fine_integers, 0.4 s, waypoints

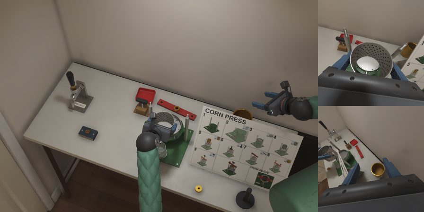R 705 -218 1136, 73 37 -57, 45 -89 0, 68. L 763 181 1016, 70 -48 -53, -56 -83 0, 95. Base. Camera -145 404 2482, 56 -12 -82, -23 -97 -1
70530,-21799,113573,-25356,-6060,-13189,6751,76264,18091,101624,24111,-7426,13319,9539,0,0,0

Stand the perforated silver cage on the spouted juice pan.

70546,-21840,113553,-25353,-6068,-13199,6751,80714,14745,99907,24093,-7483,13283,8152,3,9,-1
